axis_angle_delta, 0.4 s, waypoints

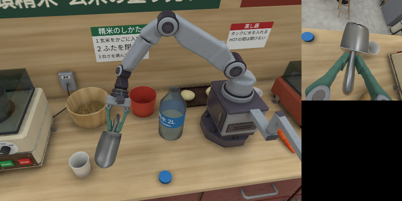R 507 70 160, 25 62 -74, 95 -29 8, 15. Camera 453 634 800, -11 -73 -67, -99 14 1

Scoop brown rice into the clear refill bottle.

position: 1.4 -6.5 2.1; rotation: -0.28 0.41 -0.87 17.1; gripper: 0.1
